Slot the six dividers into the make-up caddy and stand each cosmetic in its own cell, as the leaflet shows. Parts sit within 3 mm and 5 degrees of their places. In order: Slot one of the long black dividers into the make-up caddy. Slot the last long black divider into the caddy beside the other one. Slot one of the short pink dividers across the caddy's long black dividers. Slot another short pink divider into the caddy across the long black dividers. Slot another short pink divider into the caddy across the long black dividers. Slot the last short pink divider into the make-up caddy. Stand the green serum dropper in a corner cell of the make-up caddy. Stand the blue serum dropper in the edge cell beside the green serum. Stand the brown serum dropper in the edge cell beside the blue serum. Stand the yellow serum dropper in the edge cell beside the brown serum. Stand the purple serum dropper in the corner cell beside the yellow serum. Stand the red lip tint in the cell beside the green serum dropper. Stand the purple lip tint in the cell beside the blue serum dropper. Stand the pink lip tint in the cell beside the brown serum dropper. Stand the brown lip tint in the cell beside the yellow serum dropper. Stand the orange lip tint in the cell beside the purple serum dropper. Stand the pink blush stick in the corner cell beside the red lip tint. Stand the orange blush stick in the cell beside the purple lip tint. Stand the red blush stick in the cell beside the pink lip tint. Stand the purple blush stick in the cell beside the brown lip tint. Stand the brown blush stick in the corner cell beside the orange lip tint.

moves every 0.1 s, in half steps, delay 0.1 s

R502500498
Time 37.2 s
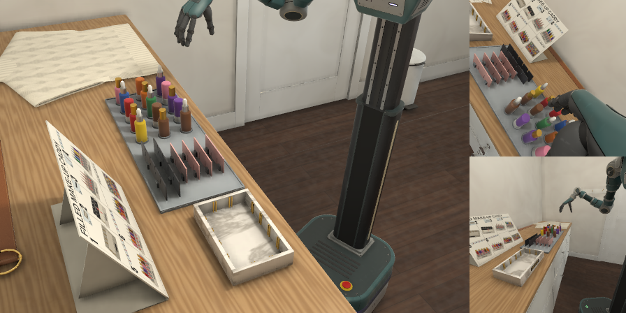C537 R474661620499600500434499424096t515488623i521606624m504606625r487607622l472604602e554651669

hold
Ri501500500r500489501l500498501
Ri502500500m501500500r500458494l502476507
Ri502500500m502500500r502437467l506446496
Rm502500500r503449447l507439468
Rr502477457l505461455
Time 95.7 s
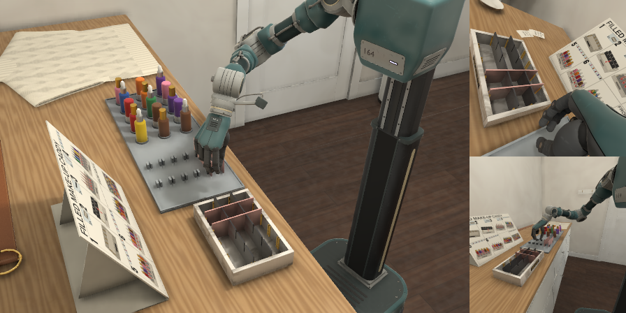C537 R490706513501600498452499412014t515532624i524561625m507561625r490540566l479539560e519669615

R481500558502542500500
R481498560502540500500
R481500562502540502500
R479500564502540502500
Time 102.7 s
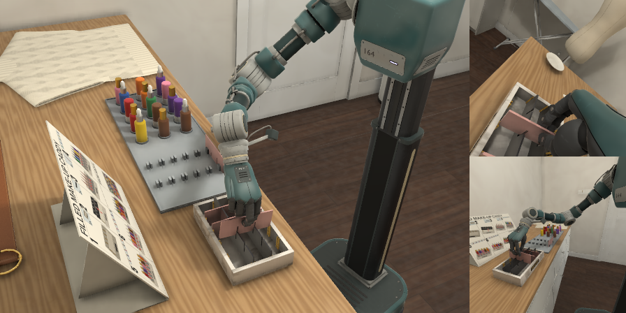C537 R510708463497600492531493405000t515539624i524553625m506554625r490542556l478542551e514672568

R502502500500488502500
R502502500500484500500
R502502500500492500500
R502502498500504498500
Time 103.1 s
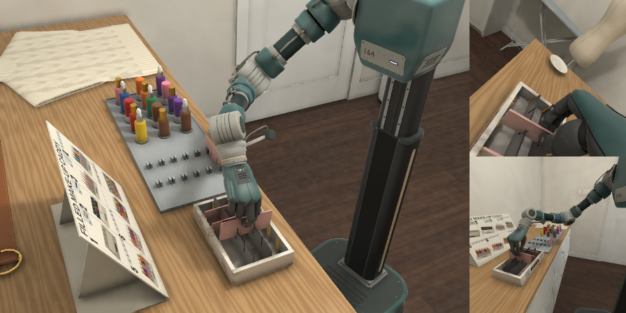C537 R510708463498600492538493408000t515539624i524553626m506554625r490542556l478542551e514672567

R504502500502508498500
hold
hold
hold
R502500502498502500500
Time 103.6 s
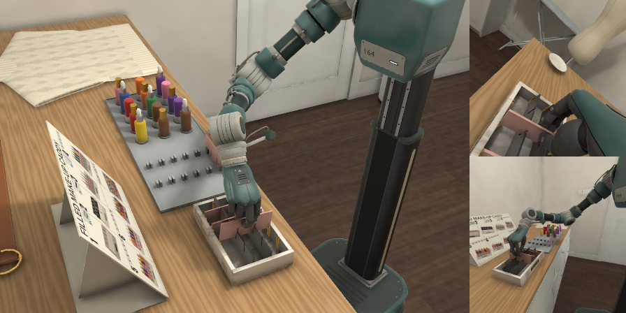C537 R510709463499600493535493407000t515539624i524553626m506554625r490542556l478542551e514672567

R502502502498504498500t502508498i498494498r500501500
R500502502500504496500
R500502498502500494500
R502502496502494494500
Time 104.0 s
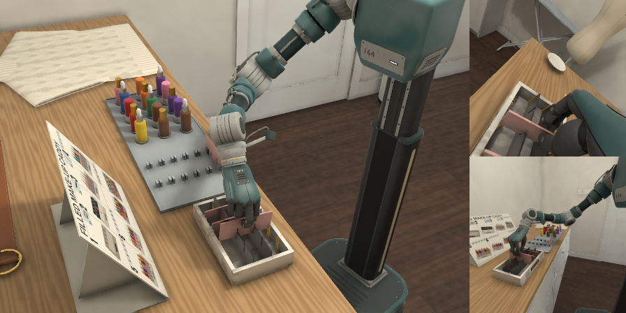C537 R509709463500600492533492406000t515539624i523552626m506554625r490543556l478542551e514672568

R502502494502492496500
R502500496
R500500500502502498500
R500500504502506498500
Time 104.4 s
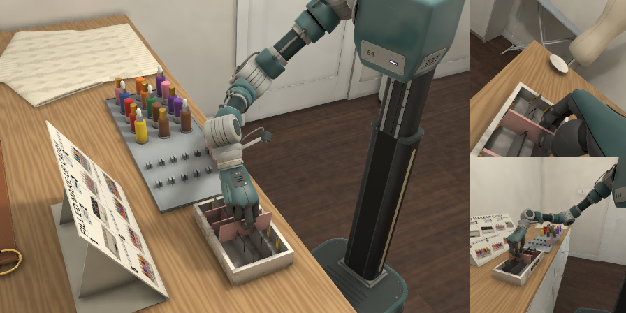C537 R509710462503600493537493407000t515539624i523552626m506554625r490543556l478542551e514672566

R498502504502508498500
R500502500500504498500
R502502498500498498500
R504502498
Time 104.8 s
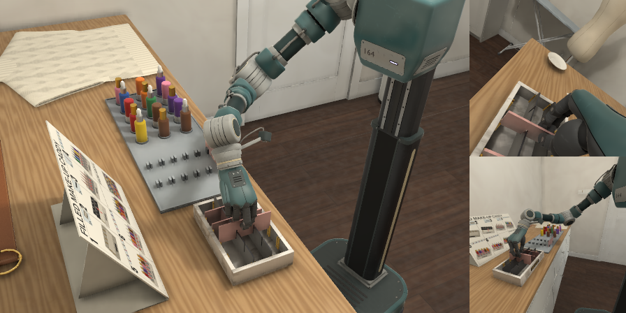C537 R509710463505600494533493406000t515539624i523552626m506554625r490543556l478542551e514672566

hold
hold
hold
R502514498502500500500
R502528498506500498500
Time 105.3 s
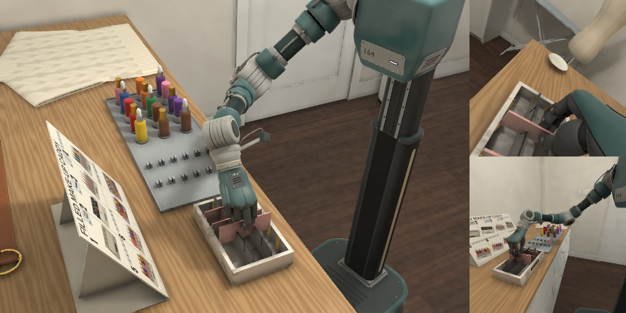C537 R509711463505600494534493406000t515539624i523552626m506554625r490543556l478542551e515672565

R504532498t501509497i499495498m500497499
R504524500
R504518500
R502512500
